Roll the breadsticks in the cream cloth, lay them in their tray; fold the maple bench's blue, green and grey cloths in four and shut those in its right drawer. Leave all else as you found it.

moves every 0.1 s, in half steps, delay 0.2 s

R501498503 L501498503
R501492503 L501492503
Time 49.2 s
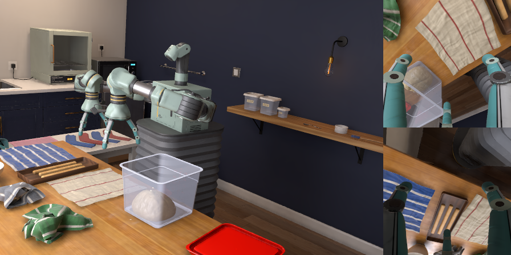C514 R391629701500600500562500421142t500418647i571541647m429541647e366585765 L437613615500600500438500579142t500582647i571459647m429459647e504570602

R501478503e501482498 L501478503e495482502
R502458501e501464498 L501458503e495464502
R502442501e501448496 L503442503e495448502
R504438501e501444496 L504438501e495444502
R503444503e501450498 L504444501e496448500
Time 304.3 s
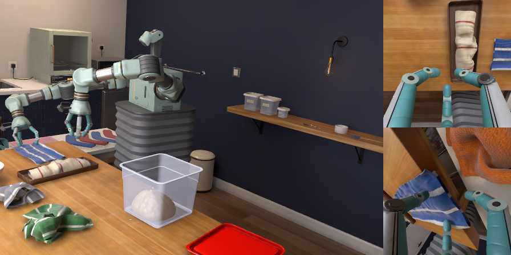C514 R298667737539584462531527591079t500452646i541524646m458524647e337599790 L389621651494600495403495525034t500525647i522488647m478487646e461544650

L501498503
hold
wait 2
R514496501i501501500
R518498498t500499500
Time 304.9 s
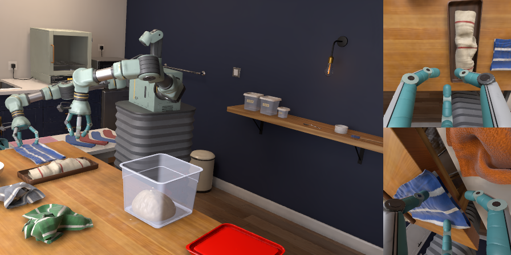C514 R298667737539584462531527591079t500452646i541524646m458524647e338599789 L389621651494600495403495525034t500525647i522488647m478487646e461544650

R520498497
R521498495i501500500
R523496492
R524496488
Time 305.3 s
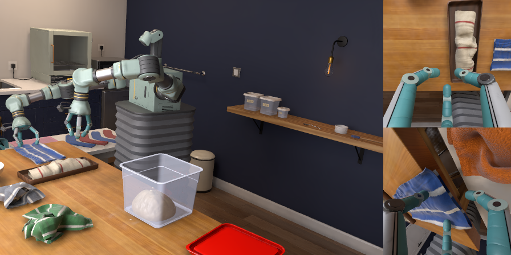C514 R299668736539584462531527591080t500451646i542524646m458524647e336599794 L389621651494600495403495525034t500525647i522488647m478487646e461544650

R525496486
R526496484
R526496484
R523494485i499500500m501500500
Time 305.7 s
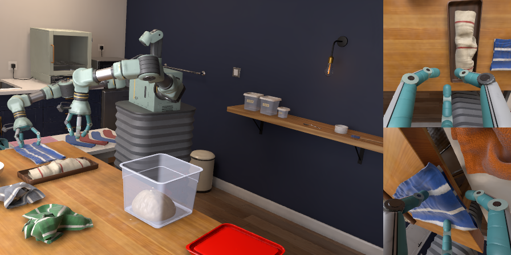C514 R302668734539584462531527591081t500451646i542524646m458524647e335598797 L389621651494600495403495525034t500525647i522488647m478487646e461544650

R516492491501500503500t500504500i495497500m505497499
R510490497t500503500i497498500m503498500
R505488504503500503500t500503500i497498500m503498500
R504488506t500507499i492496499m508495499
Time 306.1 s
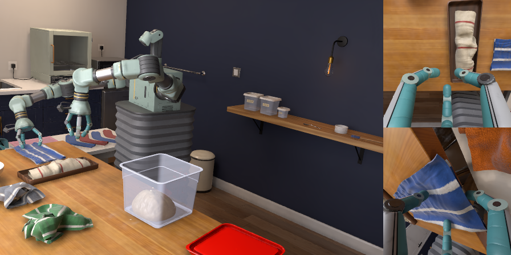C514 R305667732538584462531527591076t500453646i540523646m461523646e335597799 L389621651494600495403495525034t500525647i522488647m478487646e461544650

R502488507503500503500t500501500i499500500m501500500
R502488507503500503500t500504500i495497500m505497500
R500486506503500503500t500508499i491495498m509495498
R500486506503500503500
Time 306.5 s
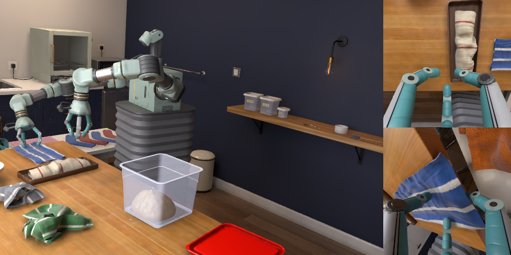C514 R305666732537586464531526592067t500457646i536521646m465520646e334596800 L389621651494600495403495525034t500525647i522488647m478487646e461544650

R500486506503500503500t500501501i499499501m501499501
R502488507503500503500t500500501i500500501m500500501
R502488507503500503500t500504500i495497500m504497500
R502488507503500503500t500507498i492495498m508495498
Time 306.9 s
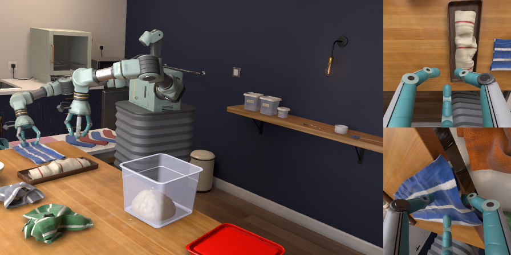C514 R304664733535587465530525592053t500463646i530517646m472517646e334594801 L389621651494600495403495525034t500525647i522488647m478487646e461544650

R502490505503500503500t500502500i499499501m501499501
R502492505505500504500t500503501i498499501m501500501
R503494503505500504500
R503494503506500507500t500504501i497498501m503498501
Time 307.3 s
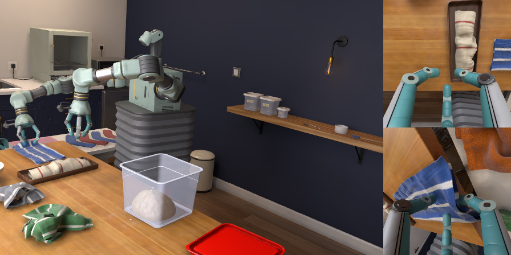C514 R303663734534588467530524592044t500468646i526515646m476514646e333593801 L389621651494600495403495525034t500525647i522488647m478487646e461544650

R502496505t500505500i497498500
R502496505506500507500t500505500i496498500m504498500
R502496505t500505500i496498500m503498500
R501494503507500505500t500503499i496498499m505497498
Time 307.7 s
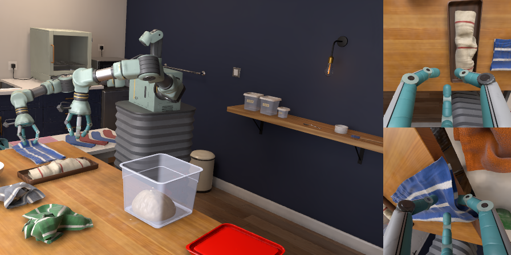C514 R303663734531590469529522593037t500473647i523513647m478513647e333592802 L389621651494600495403495525034t500525647i522488647m478487646e461544650

R501494503507500505500t500503500i498499500m503498500
R503494503506500507500t500502499i498499499m502499499
R503496503504500506500t500505499i494496498m506497498
R502498505504500506500t500504500i496498500m503498500
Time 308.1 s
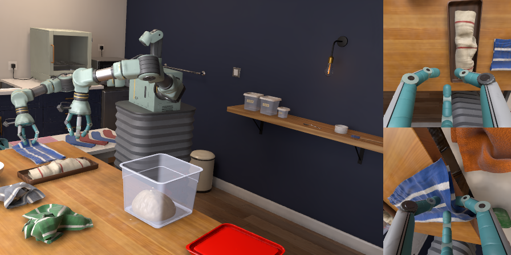C514 R302663734529592472528519594028t500477646i519511646m482510646e333590801 L389621651494600495403495525034t500525647i522488647m478487646e461544650

Rt500503501m502499501
R502498505505500504500t500503501i498499501m501499501
R503498503505500504500t500504501i497498501m503498501
R503498503505500504500t500505500i496498500m504498500
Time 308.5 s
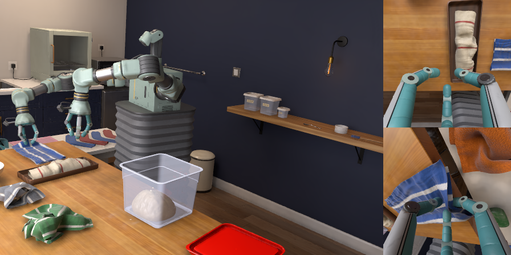C514 R302663735526593474528518594020t500482646i516509646m485509646e333590802 L389621651494600495403495525034t500525647i522488647m478487646e461544650

R503498503505500504500t500505500i496497500m504498500
R501498503504500506500t500506500i495497500m505498500
R501498503504500506500t500505500m504498500
Rt500505500i495497500m504497500
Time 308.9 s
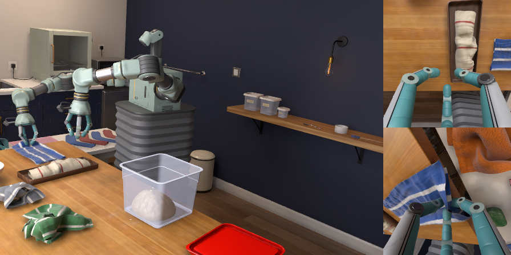C514 R302663735524594477528516595009t500488647i512507647m489506647e333589801 L389621651494600495403495525034t500525647i522488647m478487646e461544650

R503498503503500503500t500506500i495497500m505497500
R503498503t500506500i495497500m505497500
Rt500507499i493496499m506497499
Rt500503498i497498498m507496499
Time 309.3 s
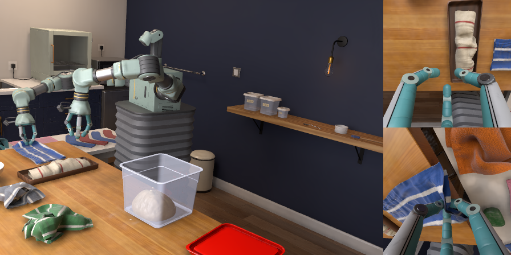C514 R302663735522595478527515595002t500492648i508505648m492504648e333588801 L389621651494600495403495525034t500525647i522488647m478487646e461544650

Rt500509496i491494495m508495496
Rt500513494i485490491m514492492
Rt500517491i480488487m518490487
hold
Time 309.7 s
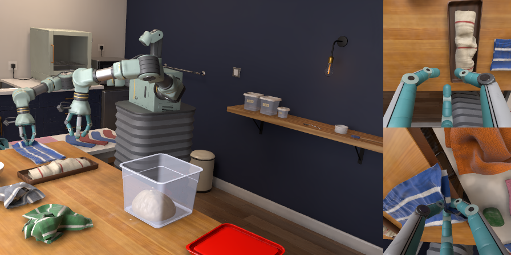C514 R301663735521595479527515595000t500493648i509506649m494503649e333588801 L389621651494600495403495525034t500525647i522488647m478487646e461544650

hold
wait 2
R506490500503500503500 L510494497
R510482497507500505500 L518492492
R513470494510500508500e501488487 L530490484
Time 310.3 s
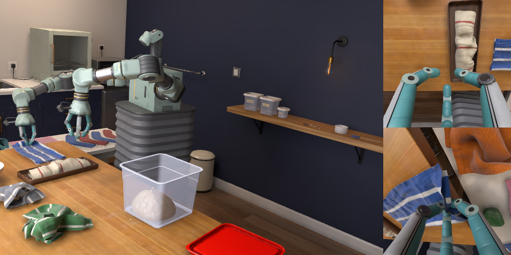C514 R301663735521595479527515595000t500494648i508506649m494503649e333588801 L389621651494600495403495525034t500525647i522488647m478487646e461544650

R515464489511500511500e501482486 L539488479
R518460488512500513500e501474486 L542486476
R519458486514500514500 L544486476e536512484
R521458485514500514500 L541486478e536514484
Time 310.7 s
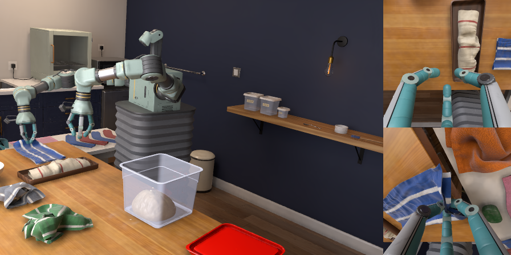C514 R303659734517597483526512596000t500494648i508506649m494503649e332585801 L393620649494600495403495525034t500525647i522488647m478487646e467543649

R523458481514500514500 L539488479
R526460478513500511500 L537488478
R527458476515500512500 L537488478
R529458475515500512500 L537488478
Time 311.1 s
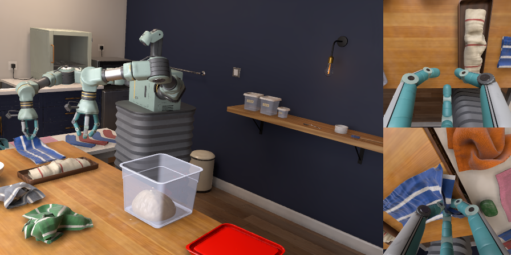C514 R306653731509599491526507596000t500494648i508506649m494503649e333578798 L399618645494600495403495525034t500525647i522488647m478487646e474545647

R532460474514500514500 L537488478e529510492
R533462472514500514500 L533490481e525516491
R533466470514500514500 L533492483e523520490
R533468470514500514500 L529496486
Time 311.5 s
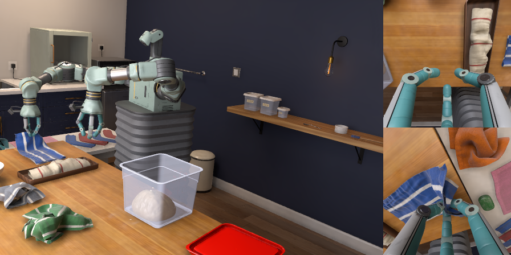C514 R310647727502600498526501597000t500494648i508506649m494503649e334572792 L405617641494600495403495525034t500525647i522488647m478487646e480546646

R534472468512500513500 L529496488
R534474468512500513500 L528496490
R534476468515500512500 L528496490
R537478467515500512500 L524496493
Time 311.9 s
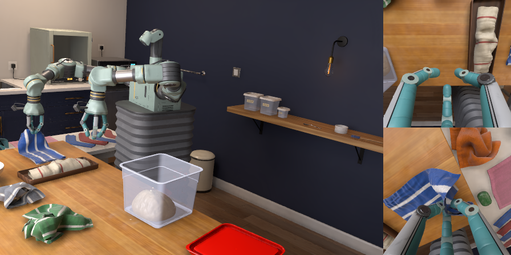C514 R315642722494600506526496597000t500494648i508506649m494503649e337568785 L410616638494600495403495525034t500525647i522488647m478487646e485548645

R537482467515500512500 L523498492
R537486467512500513500 L520498493
R537488467512500513500 L517496494
R537494467512500513500 L515496495
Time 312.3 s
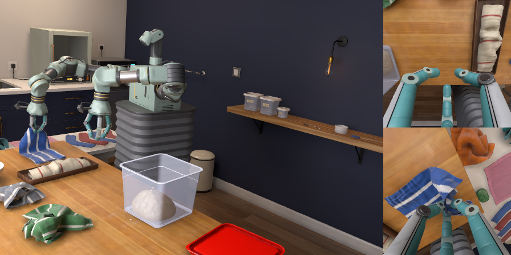C514 R320639717487598513526490596000t500494648i508506649m494503648e342564776 L414616636494600495403495525034t500525647i522488647m478487646e488548645

R537498467512500513500 L510496496
R537504467512500513500 L510498497
R537506467511500511500 L508498497
R537508467509500510500 L508496497
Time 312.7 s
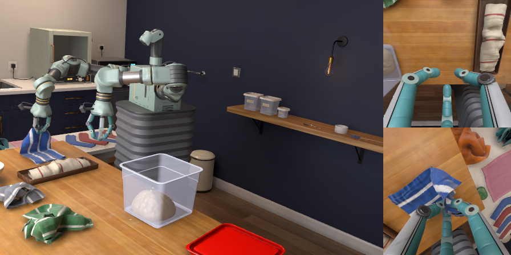C514 R326639711480596520527486595000t500494648i508506649m494503648e348564766 L416616635494600495403495525034t500525647i522488647m478487646e490549644

R536510469508500512500 L505496498
R533512472506500511500 L504496500e495514496
R532514474507498509500 L504496501e498518495
R531518476505500509500 L504498501
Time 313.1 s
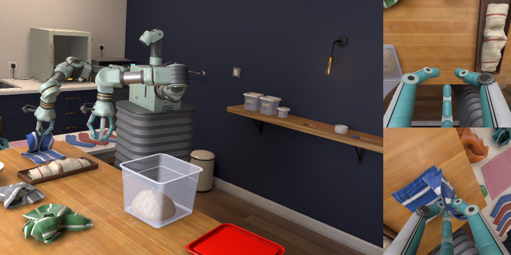C514 R331640705474593525528483594000t500494648i508506649m494503648e355565758 L417616634494600495403495525034t500525647i522488647m478487646e491549644

R531522476503498508500
R529526475502500507500
R529532477502500507500
R526536478502500507500
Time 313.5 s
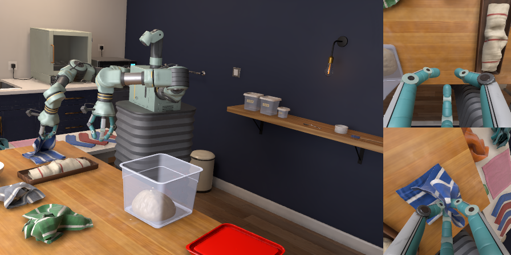C514 R336644701470591527529481594000t500494648i508506649m494503648e360568752 L417616633494600495403495525034t500525647i522488647m478487646e491551644

R524534482500498506500
R521530485500498504500
R515524489
R511514494499500502500 L500496504
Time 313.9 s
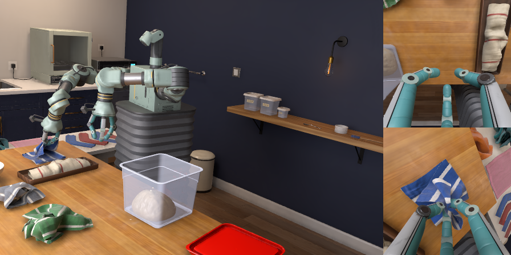C514 R340650697466590528529482594000t500494648i508506649m494503648e365573747 L417616633494600495403495525034t500525647i522488647m478487646e491551644

R506506500499500502500
hold
hold
hold
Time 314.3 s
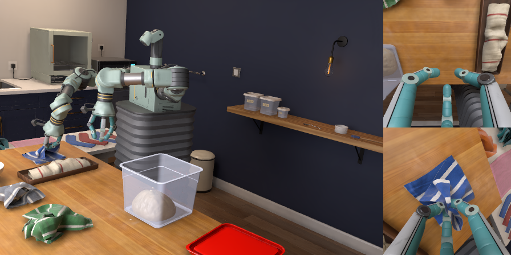C514 R342652695465589528529482594000t500494648i508506649m494503648e366575746 L417616633494600495403495525034t500525647i522488647m478487646e491551644

hold
hold
R500498506
R497498507 L500496504
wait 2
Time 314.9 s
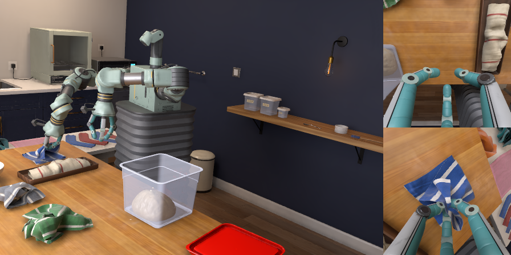C514 R342652695465589528529482594000t500494648i508506649m494503648e366575746 L417616633494600495403495525034t500525647i522488647m478487646e491551644

hold
hold
R502502505
R505506509
R506514511498500499500
